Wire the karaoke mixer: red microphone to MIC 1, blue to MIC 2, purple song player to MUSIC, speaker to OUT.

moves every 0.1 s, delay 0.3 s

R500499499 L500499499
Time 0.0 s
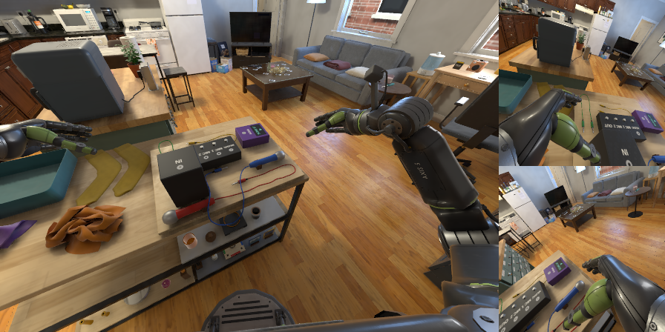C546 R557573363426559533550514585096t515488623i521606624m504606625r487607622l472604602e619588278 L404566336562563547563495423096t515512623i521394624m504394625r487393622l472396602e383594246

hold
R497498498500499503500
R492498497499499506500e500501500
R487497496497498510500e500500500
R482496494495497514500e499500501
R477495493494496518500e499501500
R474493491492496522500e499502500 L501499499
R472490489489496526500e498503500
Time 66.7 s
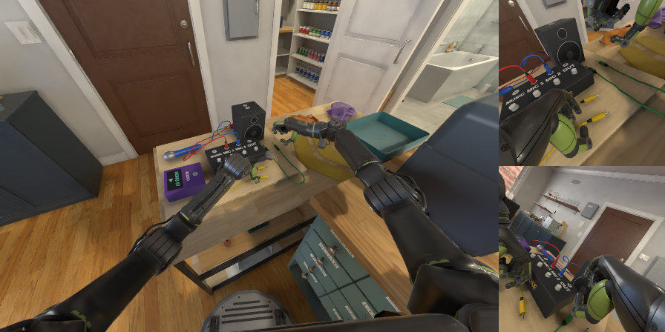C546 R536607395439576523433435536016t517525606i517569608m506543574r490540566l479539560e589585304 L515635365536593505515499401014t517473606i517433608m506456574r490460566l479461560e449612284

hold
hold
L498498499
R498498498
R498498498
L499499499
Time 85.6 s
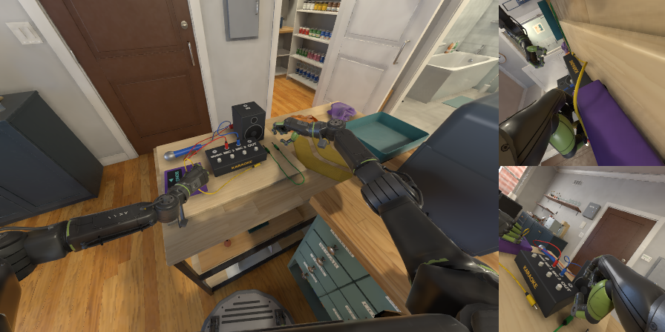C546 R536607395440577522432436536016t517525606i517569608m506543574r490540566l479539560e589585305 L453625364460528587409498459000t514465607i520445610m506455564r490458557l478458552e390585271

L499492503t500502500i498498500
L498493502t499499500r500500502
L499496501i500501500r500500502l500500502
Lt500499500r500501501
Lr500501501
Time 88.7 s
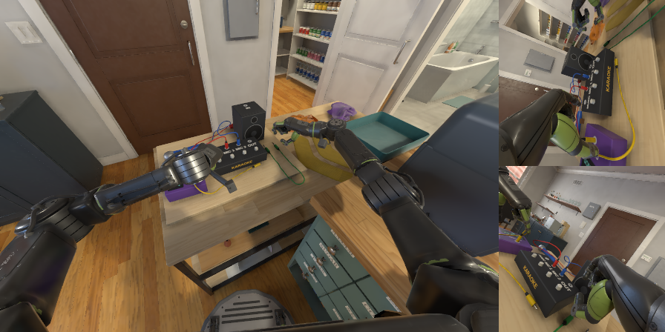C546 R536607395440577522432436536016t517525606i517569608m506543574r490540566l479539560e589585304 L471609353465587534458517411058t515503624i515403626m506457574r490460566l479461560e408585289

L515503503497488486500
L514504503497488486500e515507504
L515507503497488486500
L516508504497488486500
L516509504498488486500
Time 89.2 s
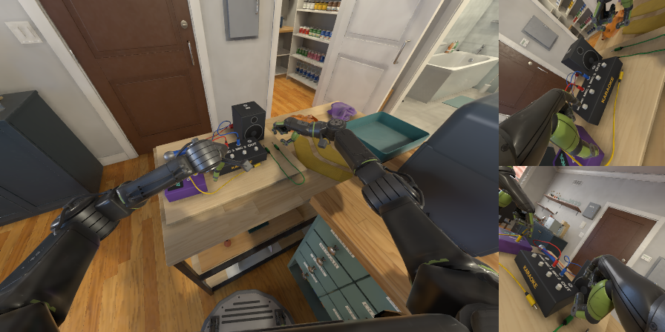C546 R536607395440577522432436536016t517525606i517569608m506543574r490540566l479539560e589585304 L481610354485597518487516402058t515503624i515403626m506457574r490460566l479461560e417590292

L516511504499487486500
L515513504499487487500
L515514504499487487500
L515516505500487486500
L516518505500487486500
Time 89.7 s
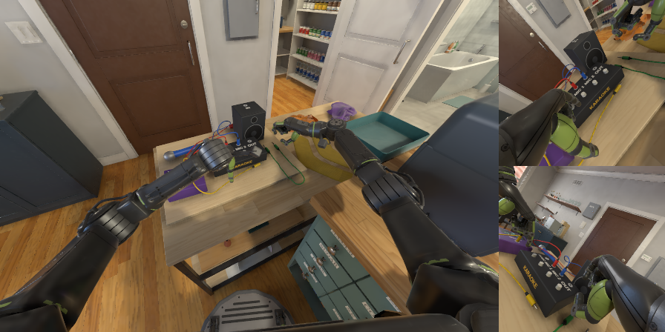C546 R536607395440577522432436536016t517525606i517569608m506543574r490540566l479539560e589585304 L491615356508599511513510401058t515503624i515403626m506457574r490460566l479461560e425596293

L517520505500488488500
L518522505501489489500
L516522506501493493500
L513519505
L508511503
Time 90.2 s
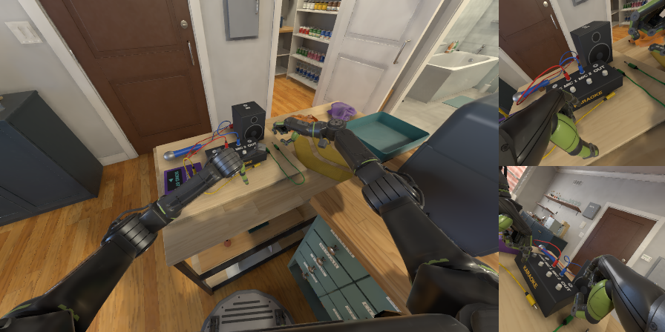C546 R536607395440577522432436536016t517525606i517569608m506543574r490540566l479539560e589585304 L501625360529595514538502408058t515503624i515403626m506457574r490460566l479461560e435605289

hold
hold
hold
hold
hold
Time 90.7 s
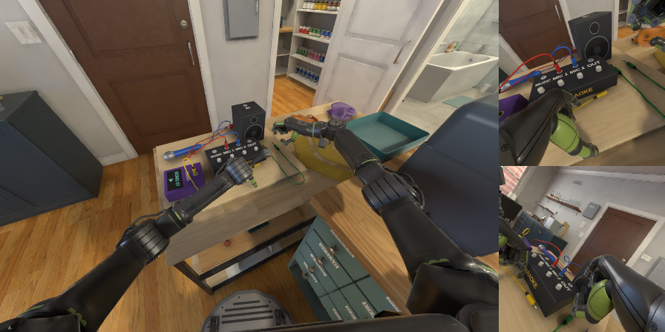C546 R536607395440577522432436536016t517525606i517569608m506543574r490540566l479539560e589585304 L507633362534593516544500410058t515503624i515403626m506457574r490460566l479461560e441608287

L498499499e497497502
hold
L498498499
hold
hold
L500501505t500494500i500504500
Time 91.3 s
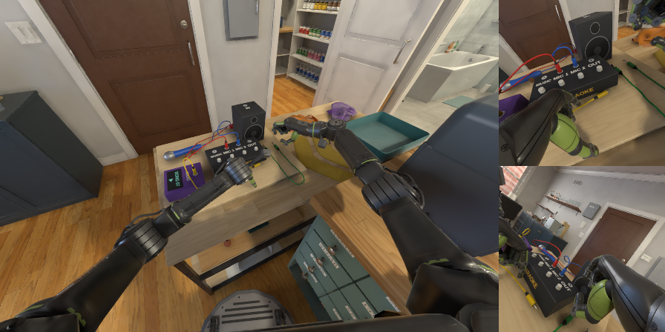C546 R536607395440577522432436536016t517525606i517569608m506543574r490540566l479539560e589585304 L506633362534593516544500410058t515503624i515403626m506457574r490460566l479461560e440607288

L501504512
L501505514i500504500
L501505512t500497499i500504499
L501505509t500494500i500504500
L502505507t501483499i501516500m500500498r500500498l500500498
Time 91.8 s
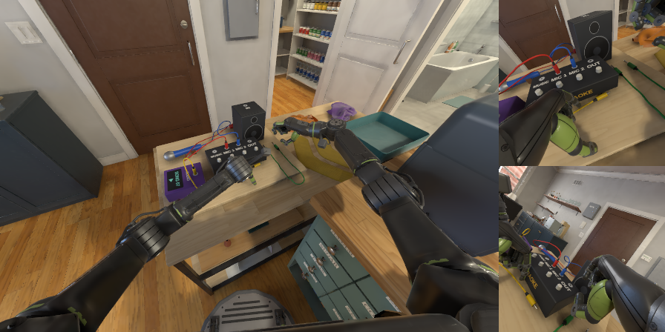C546 R536607395440577522432436536016t517525606i517569608m506543574r490540566l479539560e589585304 L507634365534593516544500410052t515499624i515407626m506457574r490460566l479461560e441607289

L503504505t499500500i500500499m499500500r500499500l500501500
L505502503t499505499m500500501r500500501l500500501
L509501504r500500501l500500501
L512499506i500495499
L514499505i501496499
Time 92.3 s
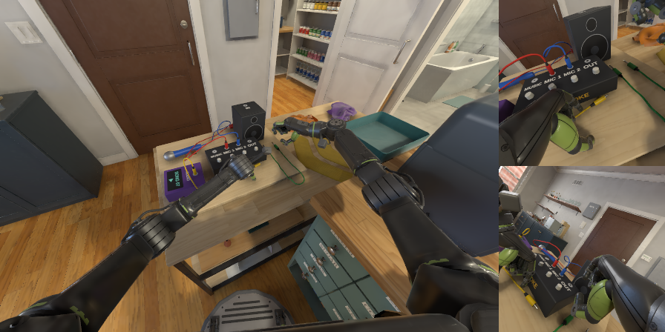C546 R536607395440577522432436536016t517525606i517569608m506543574r490540566l479539560e589585304 L509637370534593516544500410037t515489624i515417625m506457573r490460565l479461559e444606290

L514499503i501496499
L514499499t501500500i501496499e509491507
L514498496e505488508
L512498494i500501500e505491506
L511498492i500502501e505494504
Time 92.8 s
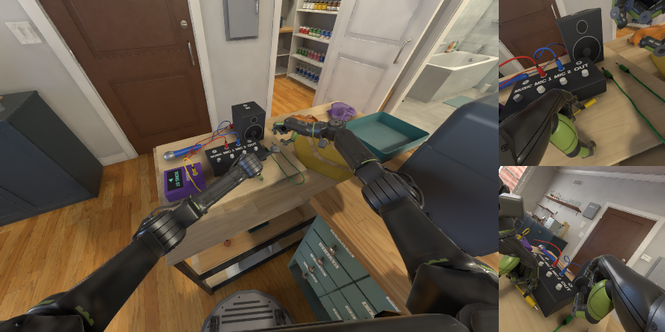C546 R536607395440577522432436536016t517525606i517569608m506543574r490540566l479539560e589585304 L516638372534593517544500410048t514496623i515410624m506456575r490460566l478461560e451604292

L508499491e502496503
L505499492i500502501e500497502
L502499495e500498502
hold
hold
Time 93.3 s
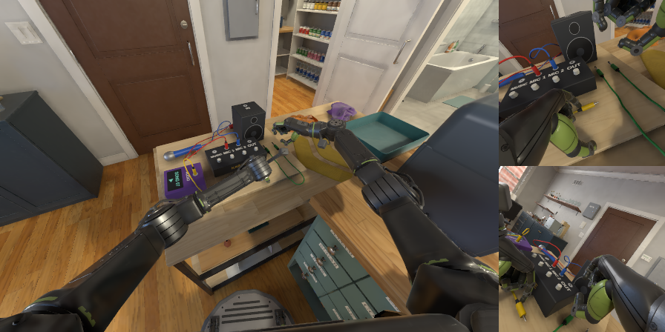C546 R536607395440577522432436536016t517525606i517569608m506543574r490540566l479539560e589585304 L522638369533593516544500410048t515496623i515410624m506456575r490460566l478461560e453600294

hold
hold
L498501503500501500500t500495495i500508488
L497503506500502500500t501490487i501511483e500494504
L499505508t501487489i500508493e502491505
L502506508t500487496i501508500m500500497r500500498l500500498e506491505
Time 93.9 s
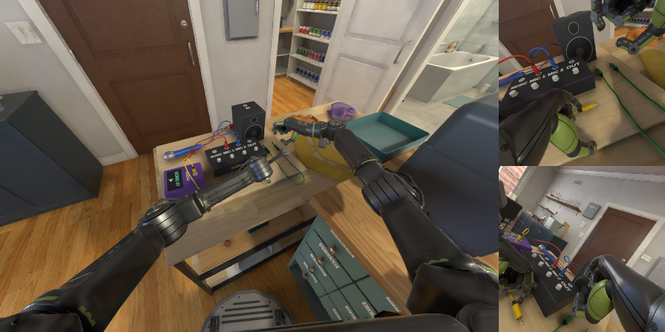C546 R536607395440577522432436536016t517525606i517569608m506543574r490540566l479539560e589585304 L523638369534593516544500410047t515496623i515411624m506456575r490460566l478461560e453600295

L505505506t500481493i502517495r500500497l501500497e509492505
L505504505t499502495i500500493m499500500r500500501l501500500e509493504
L504504503t499507494m500500502r500500502e507494503
L503501502t500511498r500500502l500500502e505494503
L501501500t500505499e502495502
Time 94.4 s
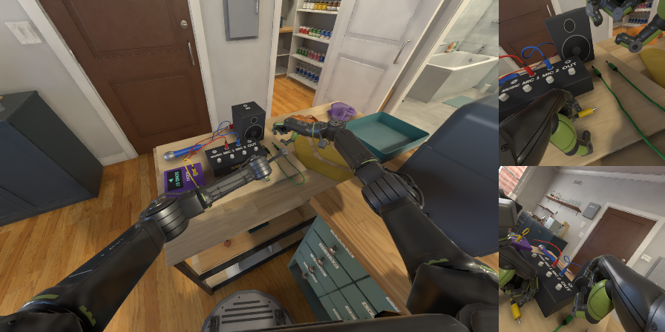C546 R536607395440577522432436536016t517525606i517569608m506543574r490540566l479539560e589585304 L524641373534593516542500409020t516478612i516428613m506456572r490460565l478461558e454596297

L500502499t501503500i500499500e501496502
Le501498501
L499502498
hold
hold
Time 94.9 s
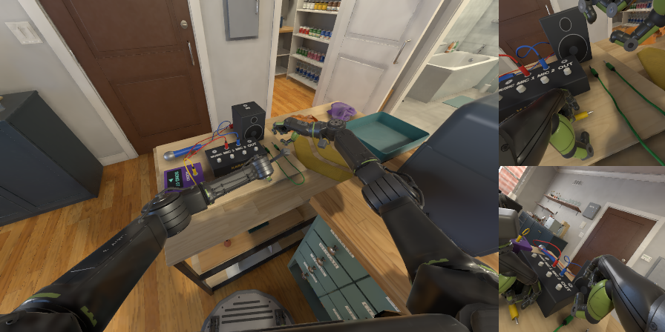C546 R536607395440577522432436536016t517525606i517569608m506543574r490540566l479539560e589585304 L525642374534593516542500409029t516483607i516422607m506456574r490460566l479461559e456593299

hold
Lt500503500
Lt500496500i500505501
L499501498i500505500
L498501497e498496502
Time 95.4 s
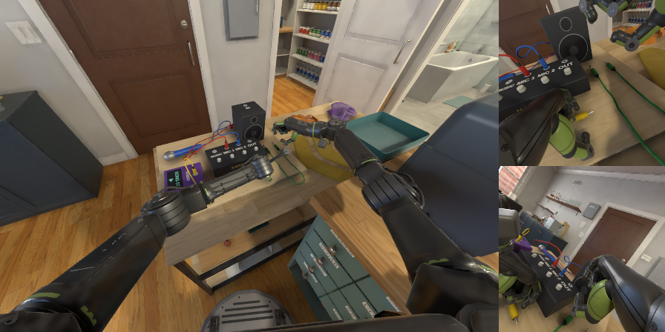C546 R536607395440577522432436536016t517525606i517569608m506543574r490540566l479539560e589585304 L525642374534593516542500409029t516484607i516422607m506456574r490460566l479461559e456593299

L496500498t501496500i501505500e496494503
L495500499t500497500i501505500e496495502
L496501499i501505500e497495502
L497501499t499498500i500505500e499495503
Lt499497500i500505500e500495502
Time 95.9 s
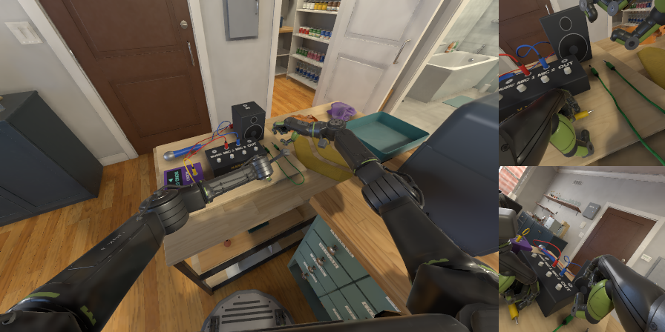C546 R536607395440577522432436536016t517525606i517569608m506543574r490540566l479539560e589585304 L525642374534593516542500409023t517480607i517428607m506456574r490460566l479461559e455592300

L498501500t499496500i500505500
L498502500t499495500i500505500
Li501505500
Lt500496500i501505500
Lt500496500i501505500
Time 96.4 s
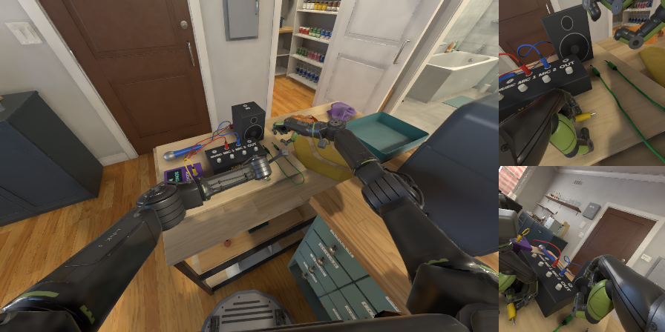C546 R536607395440577522432436536016t517525606i517569608m506543574r490540566l479539560e589585304 L524643374534593516542500409015t518476606i518436608m506456574r490460566l479461559e454589301

Lt499496500i500505500
Lt499496500i500505500
Lt499495501i500504501
Lt499498500i500500501
Lt500493497i501507496m500500498r500500498l500500499
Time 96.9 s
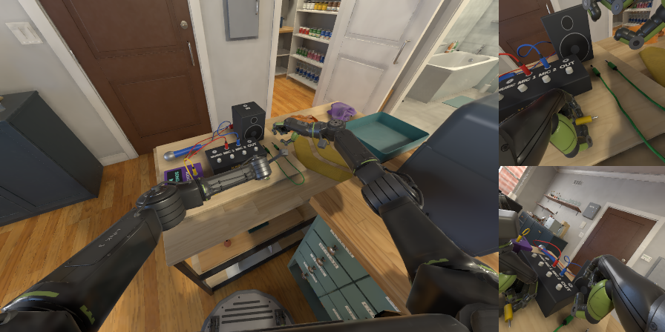C546 R536608395440577522432436536016t517525606i517569608m506543574r490540566l479539560e589585304 L524643374534593516542500409006t518471606i519443607m506456574r490460566l479461559e454589301

L499502498t501485492i503514490m500500497r500500497l501500497
L499501498t502480489i504518486m500500497
Lt502482489i504518487m500500497r500500497l501499497
Lt501480489i504520487m500500497r500500497l501500497
Lm500500497
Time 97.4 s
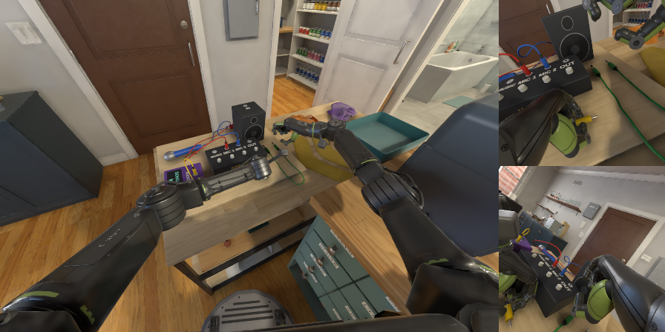C546 R536607395440577522432436536016t517525606i517569608m506543574r490540566l479539560e589585304 L524643374534593516542500409001t518467606i519445607m507456573r490460565l479461558e454589301

Lm500500497r500500497l500500498
L499500498
L500496498t501480488m500500497r500499497l500499498e499494503
L499489498e498489506
L498481498501502503500t502482489i504518487m500500497r500499498l500499498
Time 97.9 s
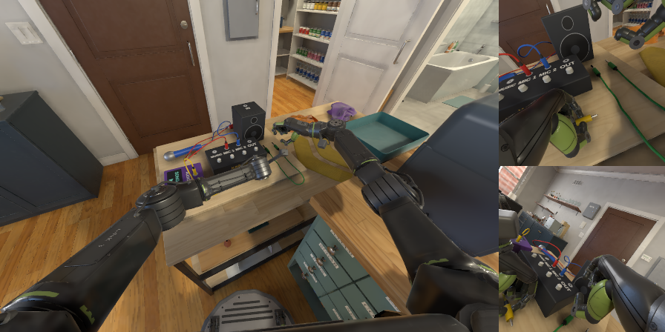C546 R536607395440577522432436536016t517525606i517569608m506543574r490540566l479539560e589585304 L524643374534593516542500409000t519466606i519445608m507456568r490460561l479461554e454589301

L497476497502505507500t501487492i503514490m500500497r499499498
L497474497503507511500t500491495i502510494l500499498
L496474498504509514500t500492495m500499498l500499499
L494476499504510515500r500499499
L492479499504510515500r500498499
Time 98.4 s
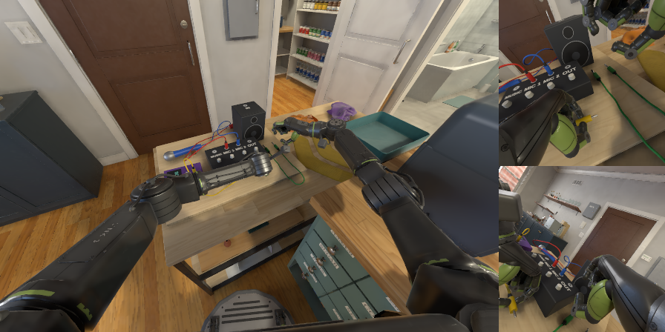C546 R536607395440577522432436536016t517525606i517569608m506543574r490540566l479539560e589585304 L523636373529594516539503408000t518466607i519446608m507456564r490459557l479459552e452584303

L491481499504510516500e497481505
L489482499504510516500
L488483499504510516500
L488485500504510515500
L487486501504510515500
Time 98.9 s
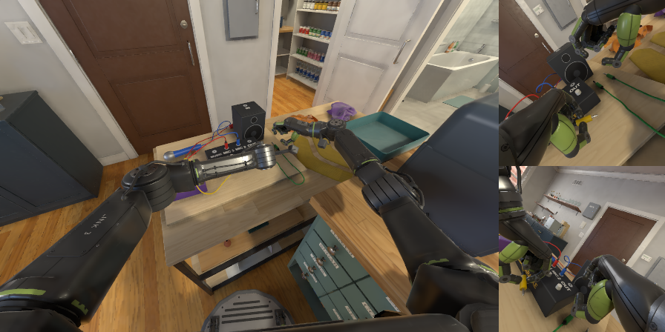C546 R536607395440577522432436536016t517525606i517569608m506543574r490540566l479539560e589585304 L519625373506598521519519404001t518466607i519445608m507455562r490457556l478458551e450575306

L486488501504510516500
L484489501504510516500
L484489501504510515500e492485502
L484491502504510515500
L483492503504510515500
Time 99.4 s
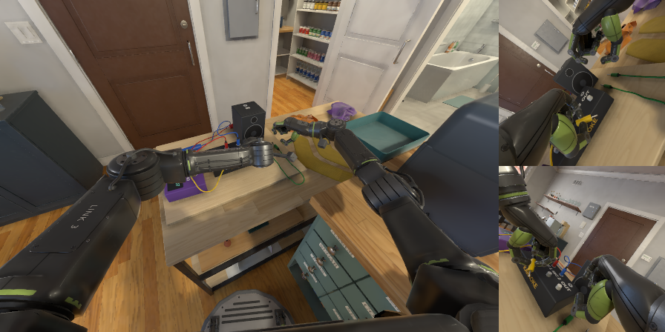C546 R536607395440577522432436536016t517525606i517569608m506543574r490540566l479539560e589585304 L511618375482594530493529404001t518466607i519445608m507455562r490457556l478458550e446567308

L482493503504510515500
L481494503504510516500
L481495504504510516500
L481496505504510515500
L480497505505509515500e491491499
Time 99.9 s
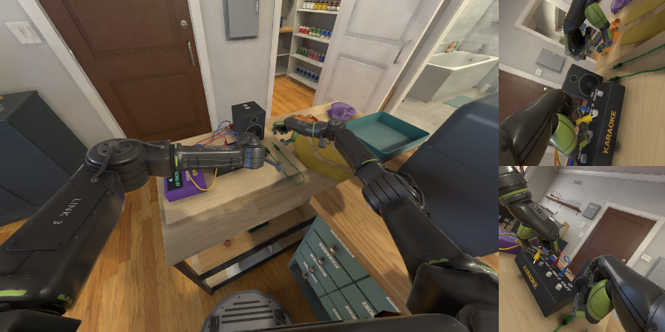C546 R536607395440577522432436536016t517525606i517569608m506543574r490540566l479539560e589585304 L502613377463583542467531411001t518466607i519445608m507455562r490457556l478458550e440561308

L480498505505510516500e489491498
L480498507504510516500e490491498
L479500507504510515500
L479500508504510515500
L478502509504510515500
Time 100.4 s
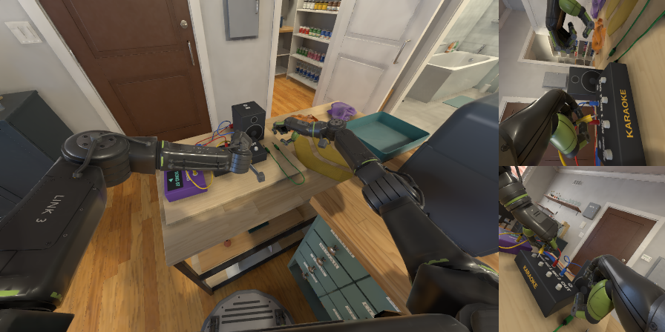C546 R536607395440577522432436536016t517525606i517569608m506543574r490540566l479539560e589585304 L491611381450565557443524422001t518466607i519445608m507455562r490457556l478458550e434555307

L478502510504510515500
L477504512504509515500
L473506516504509514500e491499497
L471508519503508511500e489506497
L473507519502504506500t500490494i502511493m500500501
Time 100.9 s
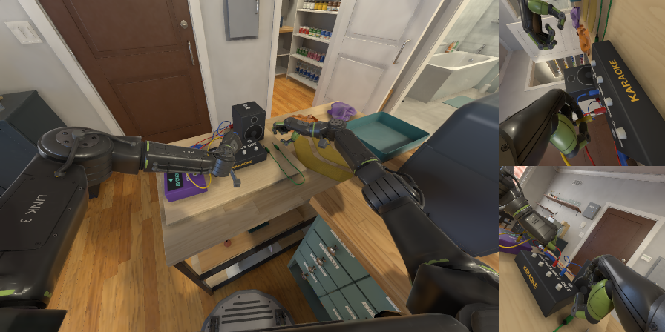C546 R536607395440577522432436536016t517525606i517569608m506543574r490540566l479539560e589585304 L481611386446547570425512435001t518466607i519445608m507455562r490457556l478458550e428553306

L479507515t500491495i502510494
L489503508
L496500502500500500500
Lt501489494i500512493
hold
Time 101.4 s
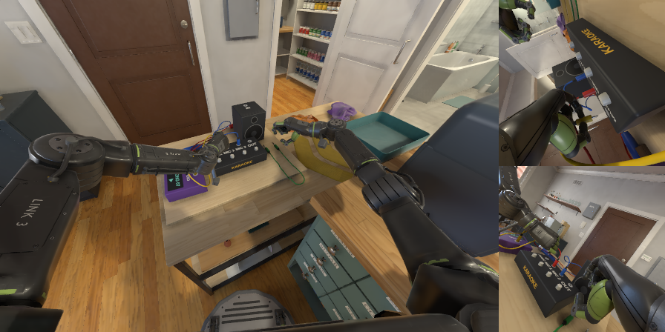C546 R536607395440577522432436536016t517525606i517569608m506543574r490540566l479539560e589585304 L467615397448533579417500445001t518466607i521445608m507455563r490457556l478458550e423556304

hold
hold
hold
hold
L501503498499500497500
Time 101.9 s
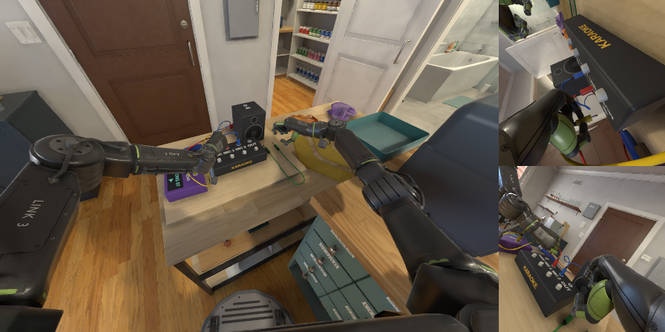C546 R536607395440577522432436536016t517525606i517569608m506543574r490540566l479539560e589585304 L466615398448533579417500445001t519466607i519445608m507455563r490457556l478458550e423556304

L501507498498500495500
L500508499
L499505499
L500503499
L499503499
L500503499
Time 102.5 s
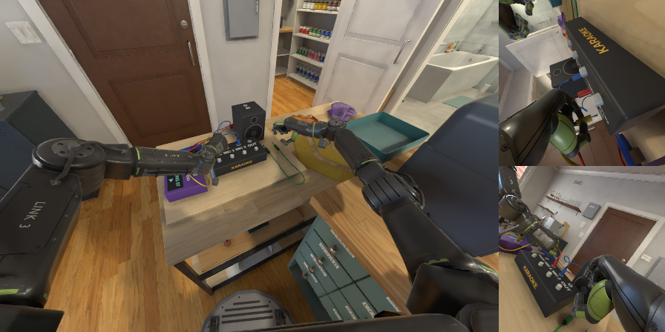C546 R536607395440577522432436536016t517525606i517569608m506543574r490540566l479539560e589585304 L467618398449536578417502444001t519466607i519445608m507455563r490457556l478458550e422558304

L500503499
hold
Lt500488494
Lt501486492i503514491
Lt501484491i503516490
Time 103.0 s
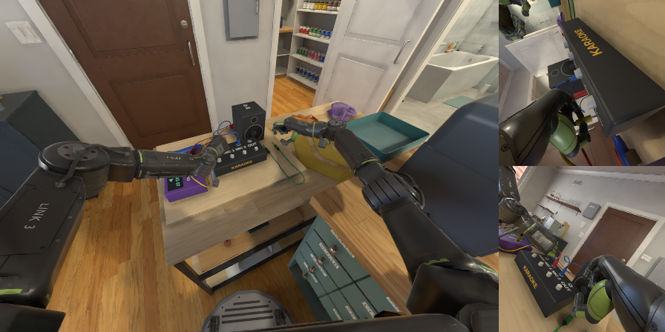C546 R536607395440577522432436536016t517525606i517569608m506543574r490540566l479539560e589585304 L467621398449536578417503444001t519466607i519445608m507455563r490457556l478458550e423560304

L499500499t502481488i504519487
L499502498t502479487i504520485
L498505498t502478486i504521484
L498507498
L497508497i505521484
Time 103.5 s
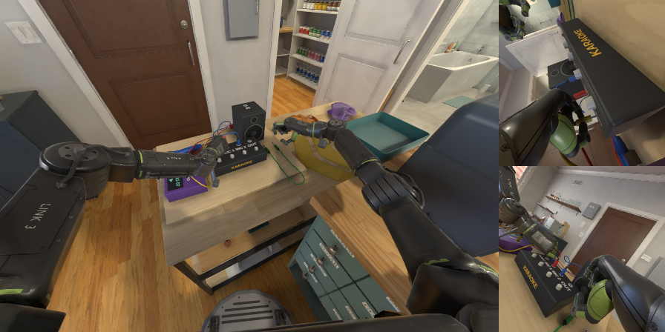C546 R536607395440577522432436536016t517525606i517569608m506543574r490540566l479539560e589585304 L467621398449536578417503445001t518466607i519446609m507455563r490457556l478458550e423560304

L497508497
L496509497
L497511497
L497512497
L497514497
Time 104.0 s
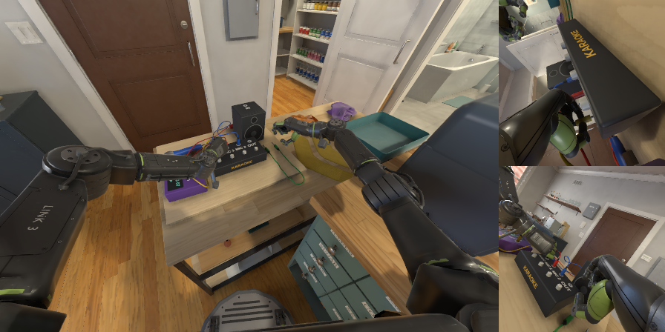C546 R536607395440577522432436536016t517525606i517569608m506543574r490540566l479539560e589585305 L466622398449536578417503445000t517465606i519445609m507455563r490457556l478458550e423562304

L497513497
hold
L497511497
hold
hold
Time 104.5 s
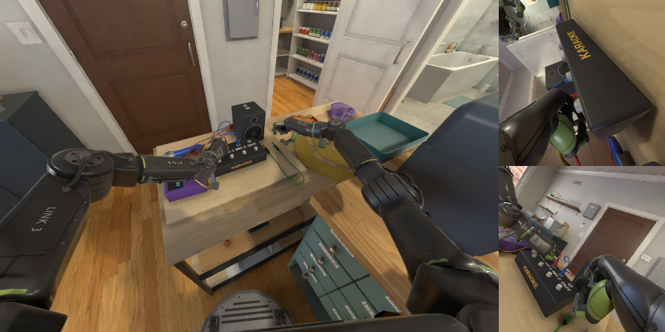C546 R536607395440577522432436536016t517525606i517569608m506543574r490540566l479539560e589585305 L466624398449535578417504444000t516465606i519445609m507455563r490457556l478458550e423564304

hold
hold
hold
hold
R499497499498502500500i500499500 L498506497t503487493i503515491
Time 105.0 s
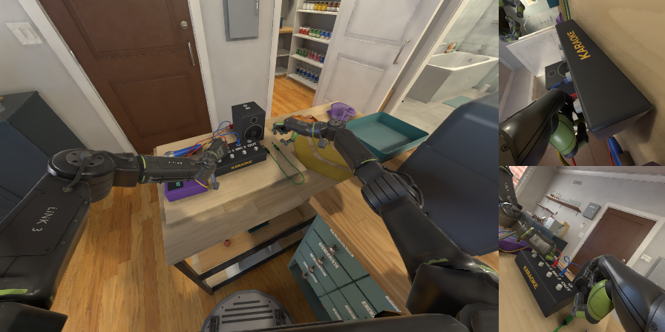C546 R536607396440577522432436536016t517525606i517569608m506543574r490540566l479539560e588585305 L466624399449535578417504444000t515465606i519445609m507455563r490457556l478458550e423564304

R500494498495504499500 L499502498t501498499i501503499e502497501
R501492497493506499500 L499501498t500502500i500499500e502497501
R501490496492507499500 Lt499504500i499496500e501500500
R502490496492507499500 L498500499t500508500i499490499m500500502r500501501l500501501
R502489496492507498500 Lt500511500i498487498m500501506r500501502l501503503
R502489496492508498500 L499497499t502505500i499490498r500502506l500501504
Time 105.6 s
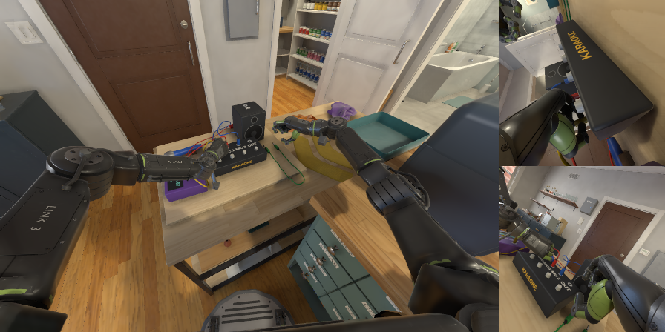C546 R537605395441578520434439543015t517525606i517568608m506543574r490540566l479539560e592585303 L467624398449536578417503445001t516466607i519444610m507455563r490457556l478458550e423563304

R501489496492508499500 L500497498t502500500i500497499m500500506r500501504l500501503
R502490496492507499500 L503497494i500501500m500500506r500503504l500500506
R502490497491507499500 L506496488r500502504
R501489497491508499500 L511492481
R501489496492508498500 L514489477500500499500e498491500
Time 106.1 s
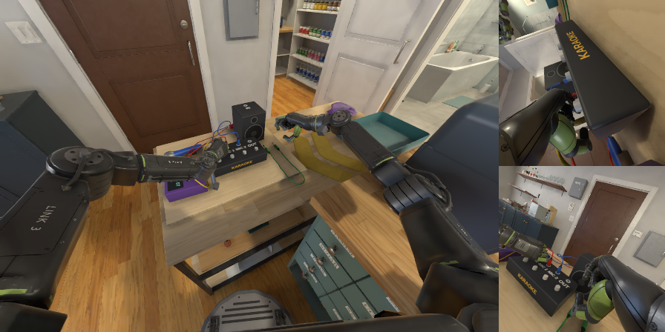C546 R538601393446583516440449561015t517525606i517568608m506543574r490540566l479539560e600581300 L466625398449536578417502445016t517475606i517431607m507456569r490459560l478460554e423563304

R502489496492507498500 L511487481497502493500r500499501l501500501e491488497
R502490497492507498500 L506487488493505488500r500499501e484489494
R501490497491508499500 L504486493492506486500r500499501e483487493
R501490497491508499500 L504486494492506485500r500499501
R502490497492507498500 L506484495492506485500
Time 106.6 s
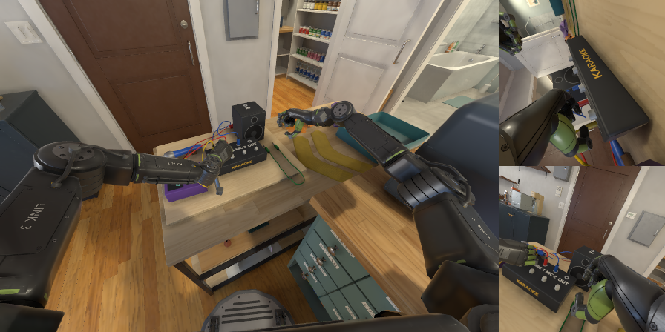C546 R539597392449586510447460575015t517525606i517568608m506543574r490540566l479539560e604574300 L472621389450538578416504445014t517473606i517432608m507456574r490461564l478461559e421559303

R502490496492507498500 L507483495492506485500
R502490496491507499500 L507483496492505485500
R502490497491508499500 L507483496492505485500
R502490497492508498500 L508482498491506485500
R501489497492507498500 L509482499491506485500
